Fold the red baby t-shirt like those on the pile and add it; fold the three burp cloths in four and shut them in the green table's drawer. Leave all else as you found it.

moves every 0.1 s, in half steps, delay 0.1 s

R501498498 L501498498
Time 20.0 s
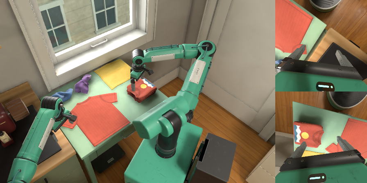C548 R504747491500600501454500411110e597684492 L409743400500600500455500411110e400700307

B501499495
B505495483
B509490467
B513486452
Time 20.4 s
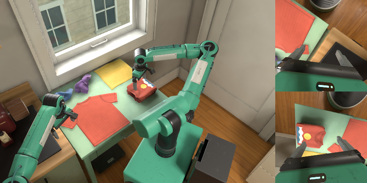C548 R508747493500600501451501413110e600684492 L410743406500600500452500412110e399700312

L502500501 B515483441
R504498498 B517480434
B517480433
B517481435
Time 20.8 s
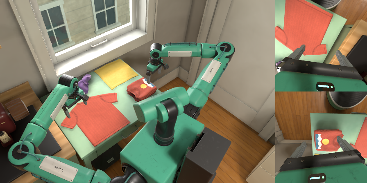C548 R534747508500600500436500423110e621684490 L422743439500600500437500422110e394701345

B514484444
B512487455
B508492470
hold
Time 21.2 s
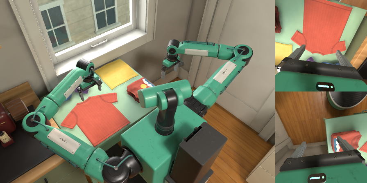C548 R557747516500600500425500434110e643684483 L436743465500600500426500433110e394700380

hold
hold
hold
hold
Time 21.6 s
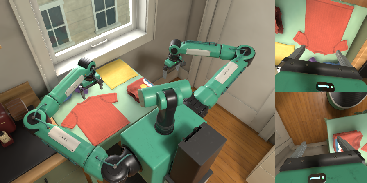C548 R559747515500600501424501435110e646683482 L437743466500600500425500434110e394700384

hold
hold
hold
E509507
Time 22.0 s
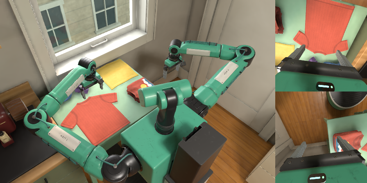C548 R559747515500600500424500435110e646684482 L437743466500600500425500434110e395700384

E532524
E562546
E583562
E584563
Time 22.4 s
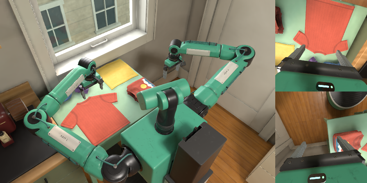C548 R559747516500600500424500435110e646684482 L437743466500600500425500434110e394700384

E561547
hold
hold
hold
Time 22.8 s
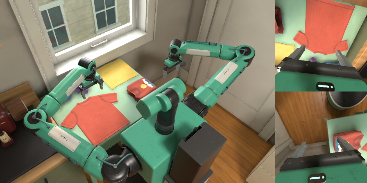C548 R559747516500600500424500435110e646684482 L437743466500600500425500434110e394700384

hold
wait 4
R501500496499502502500
R501504496497504503500
R501506496497506503500e507520504
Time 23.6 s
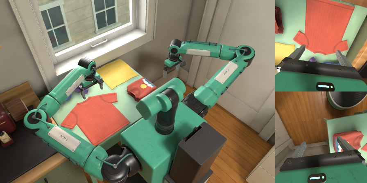C548 R559747515500600500424500435110e646684482 L437743466500600500425500434110e394700384

R501510493496508505500e509530505
R499514489495510506500e509536505
R495516488495510509500e509542505
R492518485492512509500e510550506
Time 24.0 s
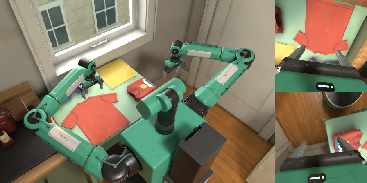C548 R559750514496600497420495440110e648690482 L437743466500600500425500434110e394700384

R486520483491512511500e506560511
R480524480490512512500e501568514
R473526476487512512500e498574517
R465524473485510511500e490580523
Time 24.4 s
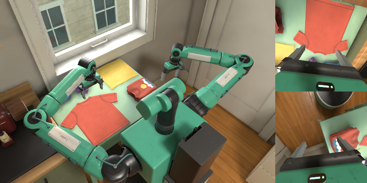C548 R556755511487599491416484448110e650701484 L437743466500600500425500434110e394700384

R454522468485508511500
R445522466487506510500e471584533 Le502502501
R438518462487504510500e460580537
R427512459488502508500e451574542
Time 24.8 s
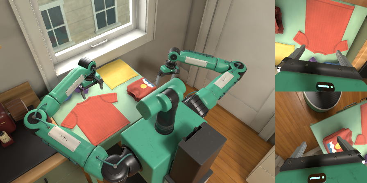C548 R546761505479596481414472456110e647718489 L437743466500600500425500434110e394701384

R424508453488500505500e440564546
R422500449490496505500e431554546
R421496445492494503500e423548547
R419492441493492502500e413536549
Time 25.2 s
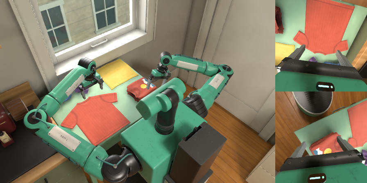C548 R530763496474593472416465459110e634731498 L437743466500600500425500434110e395700384

R420488439496490499500e404522550
R424484438500488497500e400506549
R433482437504488495500e401490544
R440480438507490492500e402484540
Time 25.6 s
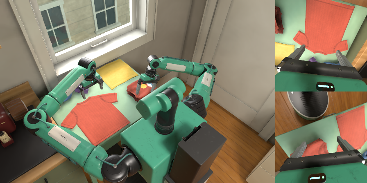C548 R515761485477592468418463455110e614736509 L437743466500600500425500434110e394700384

R446480440509490492500e402474534
R453482444512490492500e403464527
R462484449513490490500e409458522
R468486451515490492500e415452516
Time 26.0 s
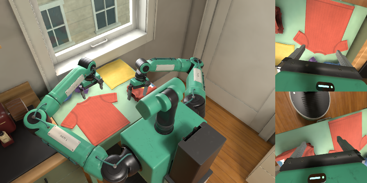C548 R501757471485595473421472446110e592730516 L437743466500600500425500434110e395700384

R474488457515492492500e423452510
R479488463518494492500e427450505
R484490470518496492500e435450502
R490492475517498493500e444454497
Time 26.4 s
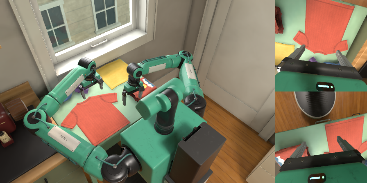C548 R494755461493598484423485438110e574719519 L437743466500600500425500434110e395700384

R491494479515498495500e457456497
R493496483512498495500e464460496
R495496488511498496500e468470494 L501498498
R497494492510498498500e477480496
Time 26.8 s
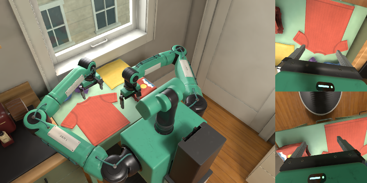C548 R492754457498600495423496436110e564709518 L437744466500600500425500434110e395701384

R500496494e485488495
R501500496501500498500e494492498
R501498498501500498500e496498499
R501498498e496504499
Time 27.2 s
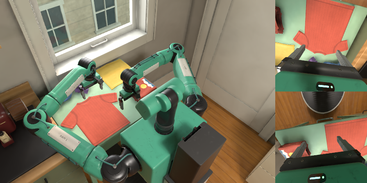C548 R492754456500600499424500435110e561705517 L437743466500600500425500434110e395700384

Re500502500
hold
R491500489500500500491 L492500493500500500491
R460506463 L464510480
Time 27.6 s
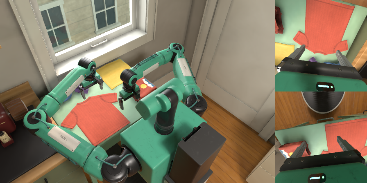C548 R492754456500600500424500435110e560705517 L437743466500600500425500434110e395700384

R433514440500500500485 L438520468500500500492
R424518429 L428524461
R428518433502500501491 L434524464500500500492
R436518439 L441524467
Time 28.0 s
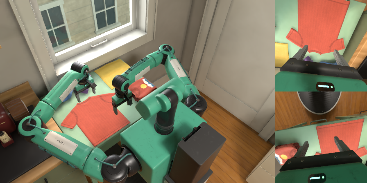C548 R479756445501600500424500435092e542706513 L426747461500600500425500434093e390704376

R439518442499500502492 L444524470500500500491
R442520445 L448526471
R445522447502500501491e432504460 L451528474500500500491
R448522453502500501500 L456530475
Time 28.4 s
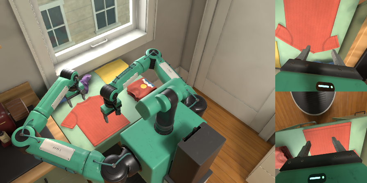C548 R466761433501600500424500435075e524708504 L413753454500600500425500434076e386708365

R453520457499500502491 L459528478502500501492
R459522459 L466530481
R462524462500500503491 L472532484499500502491
R466524466 L476532485e496510483
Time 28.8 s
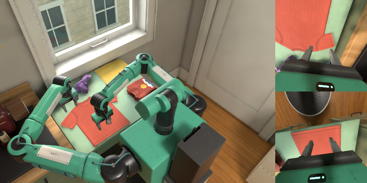C548 R455766423501600500424500435058e512710496 L404760449500600501425500434059e384712358

R469524471500500500491 L479532487500500500496
R474524475 L484532488
R477526478499500502496 L487534491500500500496
R480526480 L488536492
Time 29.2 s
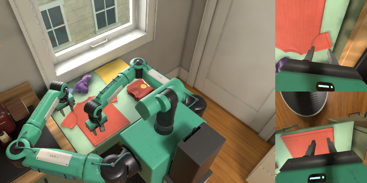C548 R447772416501600500424501435040e504713489 L398768446500600500425500434046e383714354

R483528483500500503496 L491538492500500500496
R486530485 L491540492500502500500
R490530487500500500496 L492540493502502501496
R492532491 L495542496
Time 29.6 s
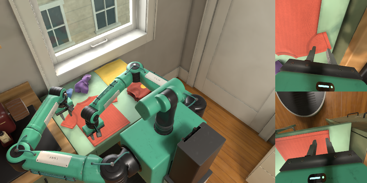C548 R443778412500600500424500435032e500717485 L396776445500600500424500435038e382718352

R495528493 L500536497500502500500
R498514496 L501520498
R501502498
hold
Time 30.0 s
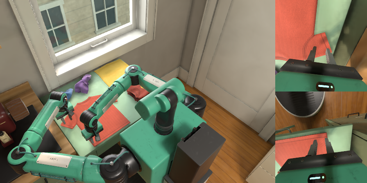C548 R441784411500600500424500435028e499720483 L395784444500600500424500435034e382722352

hold
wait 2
R504496501 L504496501
L504494501
hold
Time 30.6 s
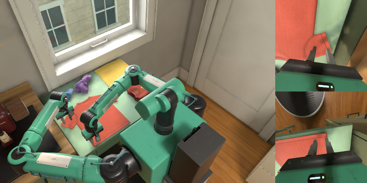C548 R442784411500600500424500435028e499720483 L395784444500600500424500435034e382722352

hold
R501504498 L503504500
R500510494 L502510501
R500514494 L502514501
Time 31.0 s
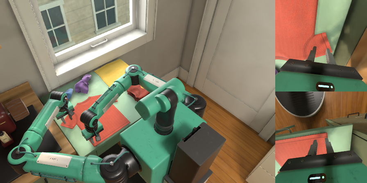C548 R442784411500600500424500436028e499721483 L395784444500600500424500436034e382722352

R500512494e495504493 L502512501
R500508497e498498499 L503506500
R501502498e498498499
Re500504500
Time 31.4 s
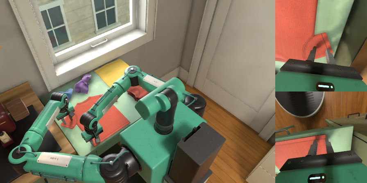C548 R441787410500600500424500436028e498721482 L395787444500600500424500436034e383723352

hold
hold
R503502500 L501504498
R503504500 L501506498
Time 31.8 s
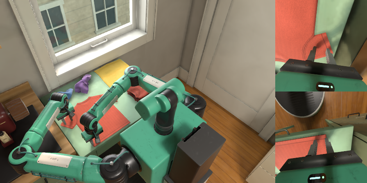C548 R441787410500600500424500435028e498721482 L395787444500600500424500436034e382723352

R503504500 L503504500
hold
hold
hold
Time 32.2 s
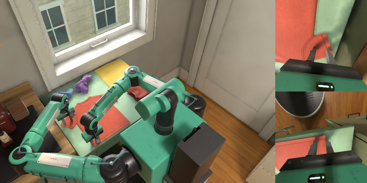C548 R441788410500600500424500435028e498722482 L395788444500600500424500436034e383724352

hold
hold
R503502500 L502500501
R503504500 L502502501
R503504500
L501500498
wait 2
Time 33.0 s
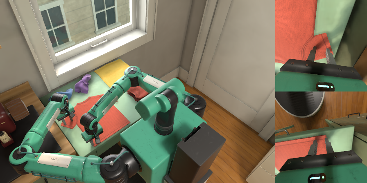C548 R441788410500600500424500436028e498722482 L395789444500600500424500435034e383724352

L503498500
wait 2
R503502500500500500496 L503500500500500500494
R504502501 L504500501
R506502502500500500495 L506500502500500500495
R506502502 L507500504
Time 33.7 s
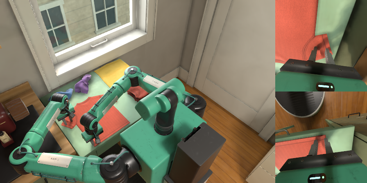C548 R441788410500600500424500435019e498722482 L395789444500600500424500435023e383724352

R507502504499500502496 L507500504500500500494
R507502504 L507500504
R506502505500500500496 L508500507500500500494
R506502505 L508500507
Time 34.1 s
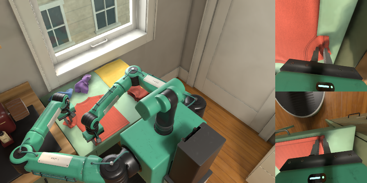C548 R442788410500600500424500435011e499722483 L396789445500600500424500436011e383724353

R506502505500500500495 L507500504500500500494
R507502504500500500495 L509500505500500500494
R507502504 L509500505
hold
